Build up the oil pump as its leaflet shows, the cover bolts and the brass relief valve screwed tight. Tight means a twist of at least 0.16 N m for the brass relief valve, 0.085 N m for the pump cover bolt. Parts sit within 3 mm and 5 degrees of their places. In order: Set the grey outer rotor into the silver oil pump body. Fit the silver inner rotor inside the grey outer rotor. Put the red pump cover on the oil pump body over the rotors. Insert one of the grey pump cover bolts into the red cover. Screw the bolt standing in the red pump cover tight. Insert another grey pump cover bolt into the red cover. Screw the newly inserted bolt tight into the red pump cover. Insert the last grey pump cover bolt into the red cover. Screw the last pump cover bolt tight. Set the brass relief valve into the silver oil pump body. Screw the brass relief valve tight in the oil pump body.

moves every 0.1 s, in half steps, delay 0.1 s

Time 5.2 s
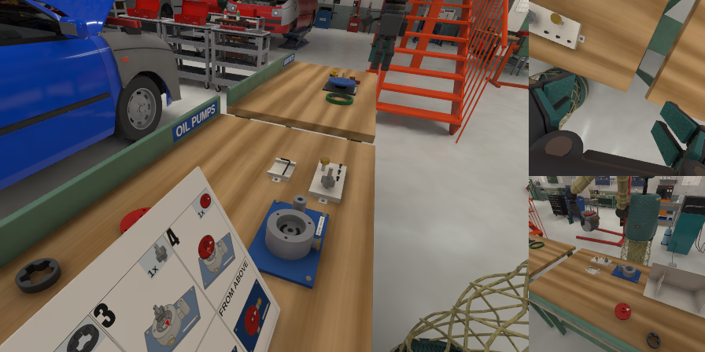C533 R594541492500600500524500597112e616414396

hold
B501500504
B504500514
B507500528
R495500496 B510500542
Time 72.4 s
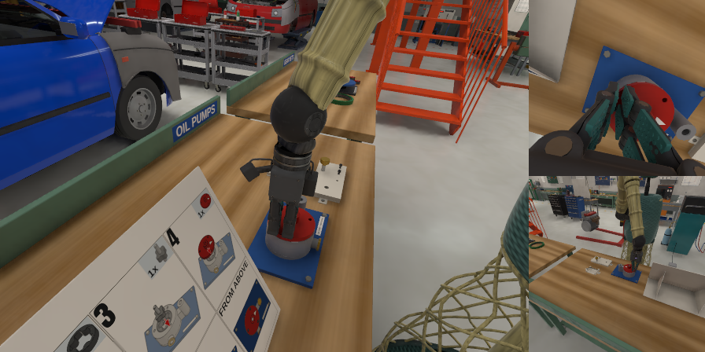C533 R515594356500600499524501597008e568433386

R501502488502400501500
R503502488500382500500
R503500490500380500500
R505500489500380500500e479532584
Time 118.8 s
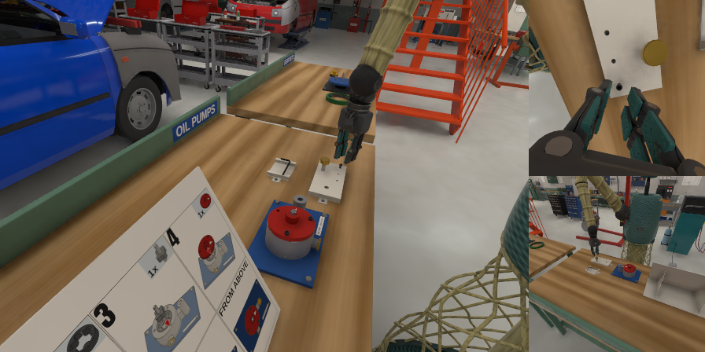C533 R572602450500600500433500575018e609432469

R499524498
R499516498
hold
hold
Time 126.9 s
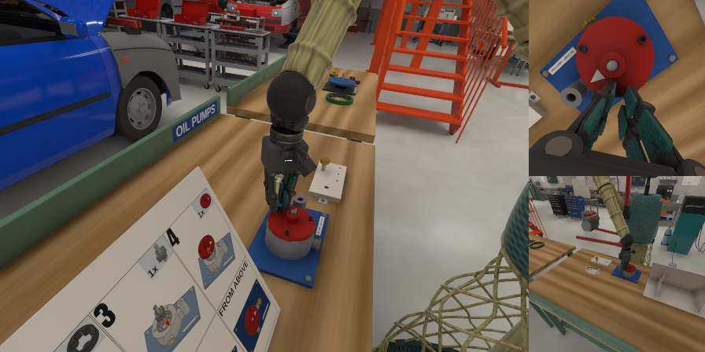C533 R513594376500600500413500451016e566446436

R492500491500384500500
R493498488498388499500
R496500486498388499500e491552552
R497502489499388502500e491550543
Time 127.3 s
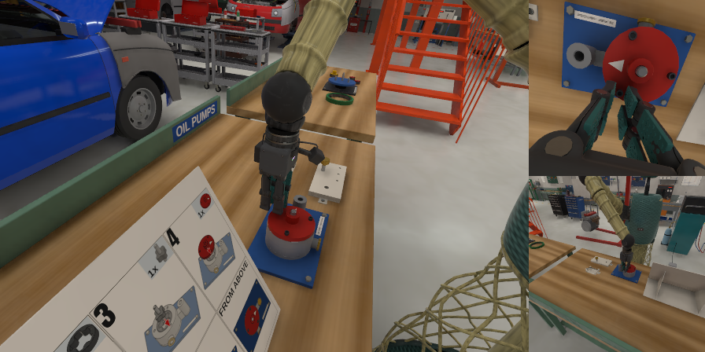C533 R512594374501600500480500402016e564457448

R501502488499390502500e494542536
R504498487500392500490e495538530
R505500491500420500500
R501500496498462499500
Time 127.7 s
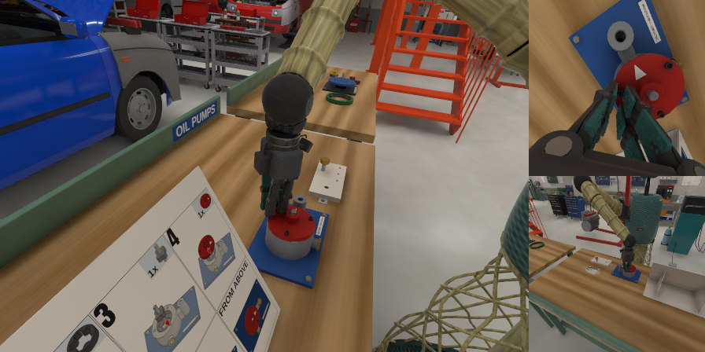C533 R512594371500600501552501415008e563465454

R499502502498516499500
R496502507500570500500
R497502510500602500497e504466474
R499502512500610500497e505464470
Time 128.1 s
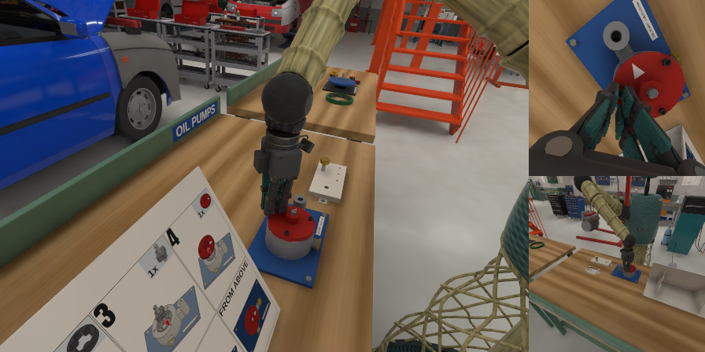C533 R512594373500600499515499401008e563461452

R500502513501610498497e507458462
R503502511502612499500e507454454
R505502510502614499500e507450448
R508502509502614501500e507448440
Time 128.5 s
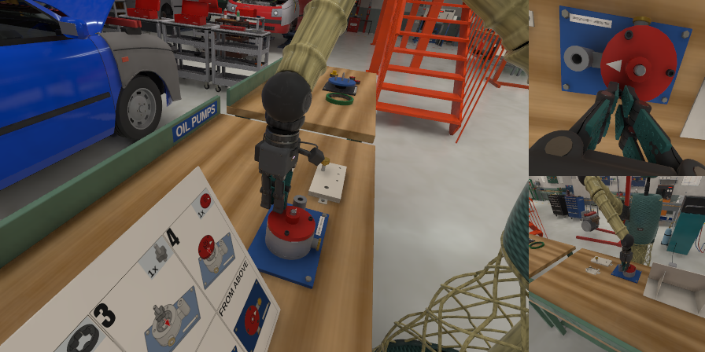C533 R512594375500600499436499423008e565452443

R510502507502614501500e508448431
R511502505502616499500
R512502501502618499500
R513502500502618499500
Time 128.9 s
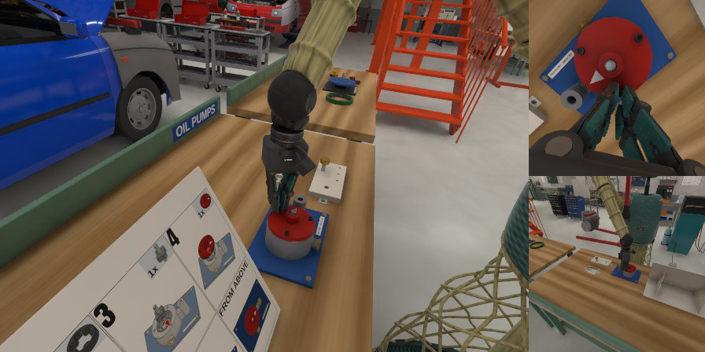C533 R515594376499600499400499500008e567441428

R512502495502618499500
R512502493503618497500
R509502492501610498500
R506502493501568498500
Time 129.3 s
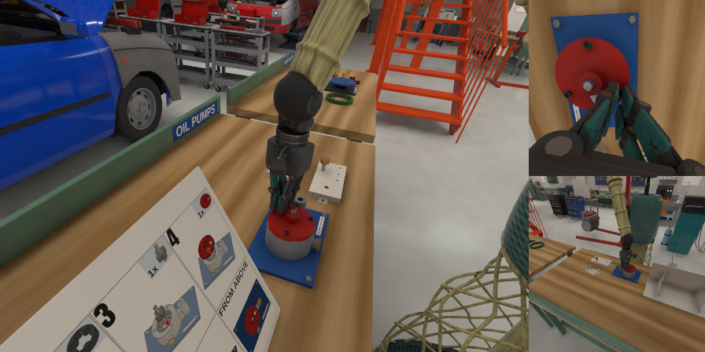C533 R517594375499600499435500576008e569432407

R502502499502524499500
hold
hold
R497502503500448500508
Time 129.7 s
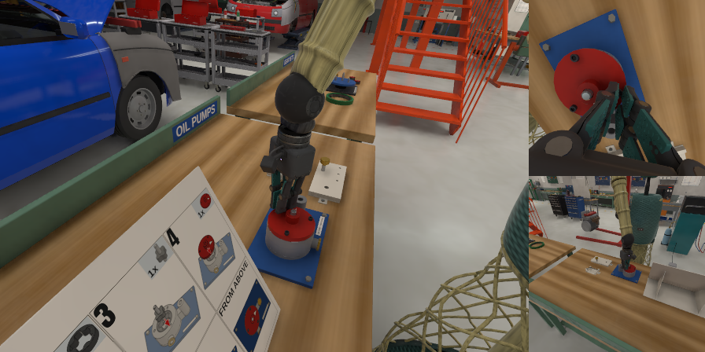C533 R517594375500600500444500583008e570432403

R494502507500400500500e488530590
R489504507500382500500e487540607
R486502506500380500500e488544603
R487498500500380500500
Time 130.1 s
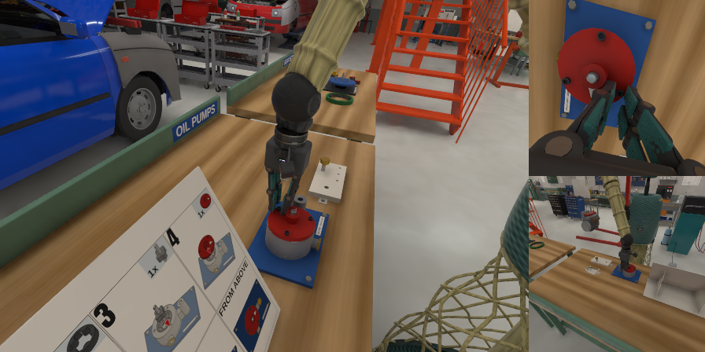C533 R515594376500600500401500516016e567439424

R488498497500382500500
R488500497500386500500
R489502495500386500500
R492500491500388500500
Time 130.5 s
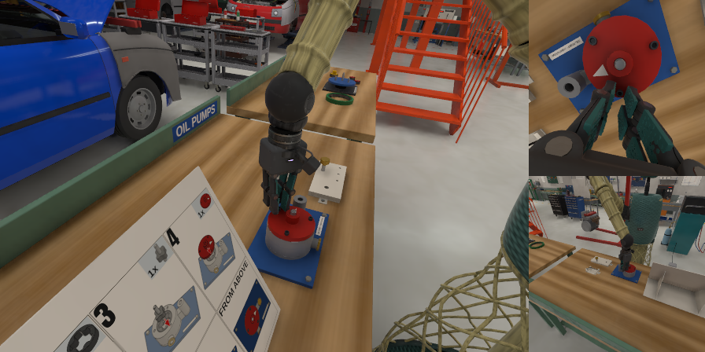C533 R513594376500600500425500434016e565450440

R493500488499388502500e492552556
R495500488498388501500
R497500489498388499500
R500500487500390500500
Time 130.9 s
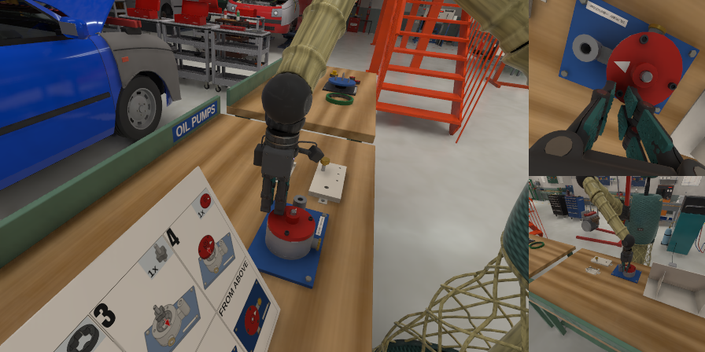C533 R512594373500600500499500400016e563460451

R504500487500392500500e493538529
R505500489500416500490e495532525
R503500497500458500500
R499500502500512500500
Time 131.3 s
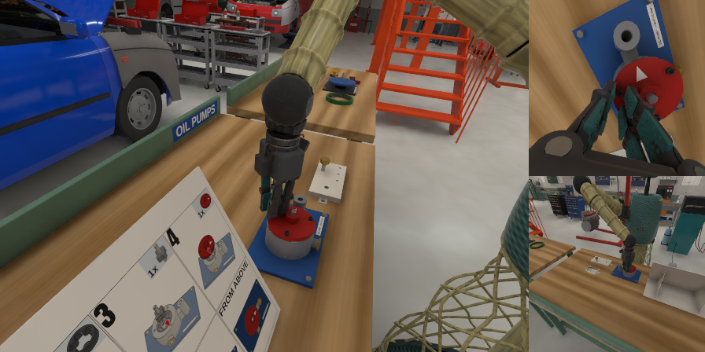C533 R512594371500600500555500417009e562466455

R498500506500564500500
R497500510500598500500e507468477
R499500510500608500500e507464471
R501500511502608501500e508460467
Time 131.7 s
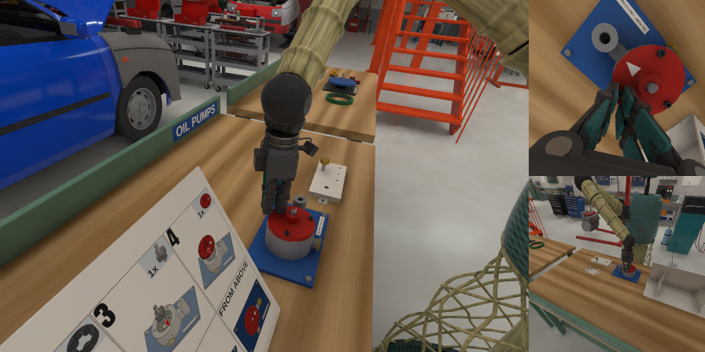C533 R512594373500600499496499400008e563460451

R503500511502610501500
R505500510502612499500
R508500509501614498500
R510500507502614501500e507450440
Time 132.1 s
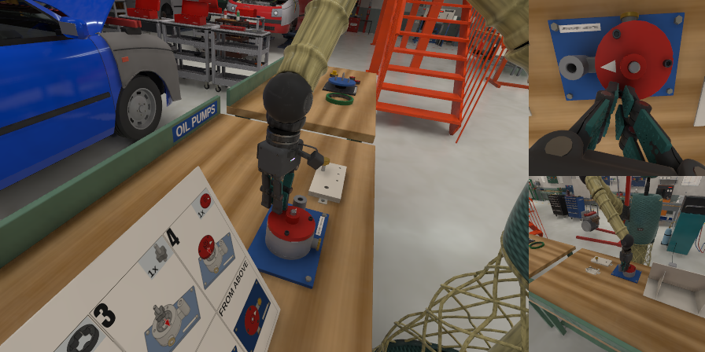C533 R513594375500600499423500437008e565450441

R512500503502614499500e506448429
R512500501502616499500e509448415
R513500500502618499500
R514500496502618499497
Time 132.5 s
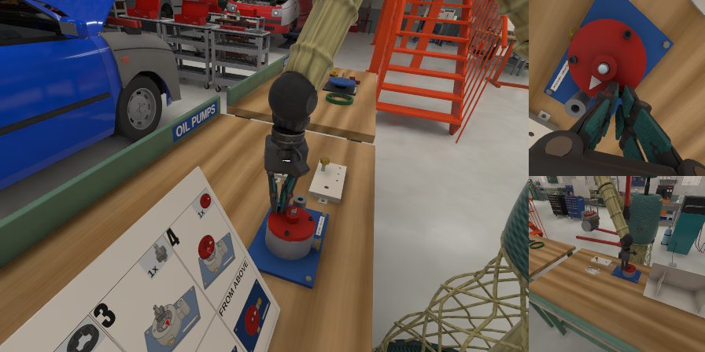C533 R515594376500600499402500519008e567439425

R512500493501618498497
R511502491501612498497
R506500493502574499497
R503500497502528499497
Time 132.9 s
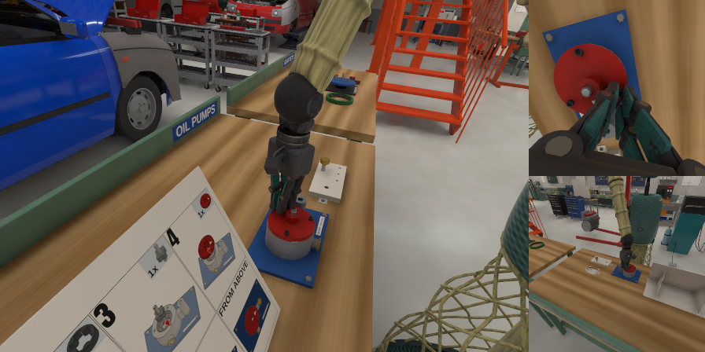C533 R517594375500600500442500582008e569433406

R502500499500504500497
R502500501500498500497
hold
hold
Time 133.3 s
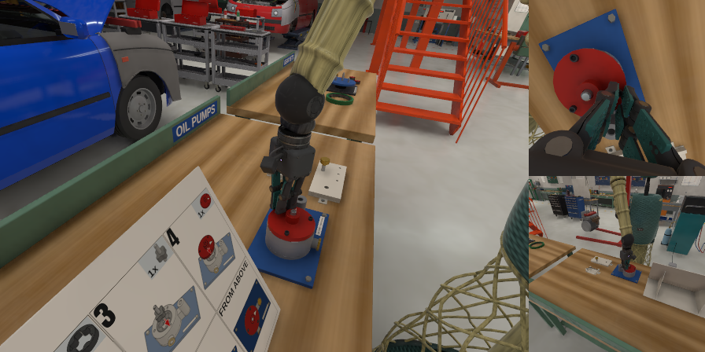C533 R517594375500600500444500583008e570432405

R497500503500448500508
R494500507500400500500
R490502505500382500500
R486502504500380500500e485548608
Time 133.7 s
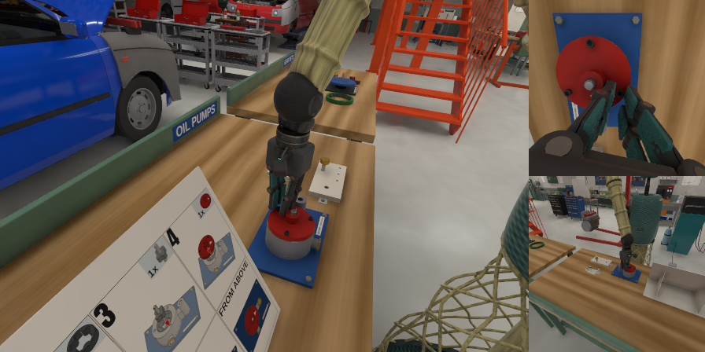C533 R516594376500600500408500538016e568437418

R487500500500382500500e487554607
R487500500500382500500e490554591
R488500497500384500500
R490498493500386500500
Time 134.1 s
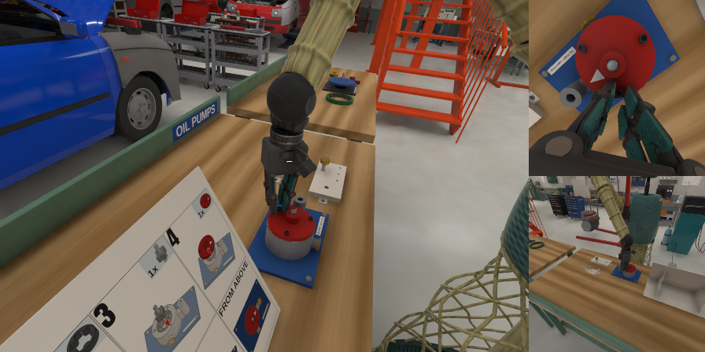C533 R513594376500600500412500452016e565448438

R492500491500388500500
R493500489498388499500e490552553
R495500488498390499500e492550548
R497500489499392502500e493544538
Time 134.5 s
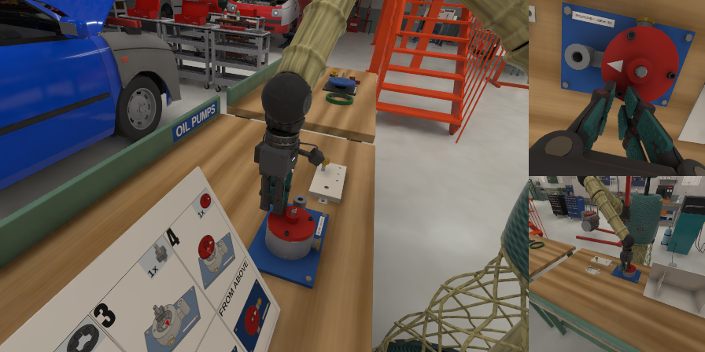C533 R512594374500600500478500403016e563459449

R501500488499392502500e493540531
R503500488500394500500e493538529
R503500490500414500490
R502502494500452500500
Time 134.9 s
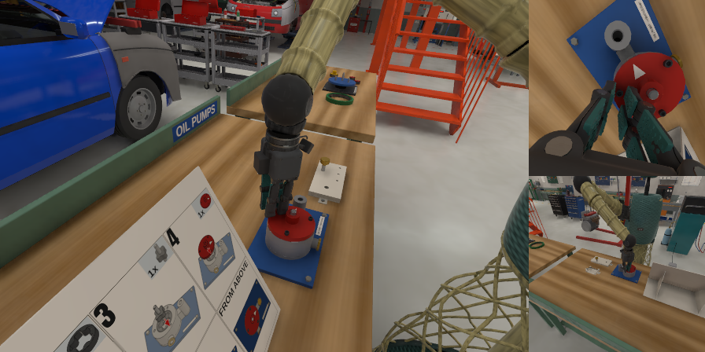C533 R512594371500600500550500414013e562466455

R500500500500504500500
R498500506500560500500
R497500510500596500500e506472481
R499500510500608500500e507468477
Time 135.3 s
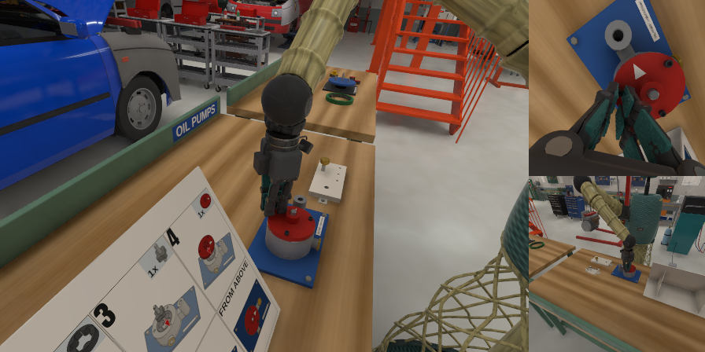C533 R512594372500600500519500402009e563463453

R501500511500610500500e507460469
R503500509502608501500e508456461
R505500510502608499500
R508500509501610498500
